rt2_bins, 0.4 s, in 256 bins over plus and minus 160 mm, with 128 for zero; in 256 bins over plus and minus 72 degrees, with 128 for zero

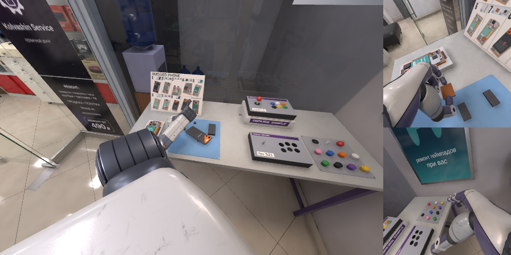R 529 -133 417, 58 58 -57, 73 -68 7, 96, tips 15 -12 123, 21 106 124, 4 106 125, -13 107 122, -28 104 102. L 341 650 53, 24 25 -94, 71 -71 -1, 16, tips 17 -25 107, 18 -67 108, 7 -45 64, -10 -41 58, -21 -41 52. Base. Head 57 46. Camera 93 68 671, 37 58 -72, 84 -54 0

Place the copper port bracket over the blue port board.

0 128 128 128 128 128 128 0 128 128 128 128 128 128 128 128 128 128 128 128 128 128 128 55 130 128 129 129 131 254 128 128 128 128 128 128 128 128 128 128 128 128 128 128 128 128 128 128 128 128
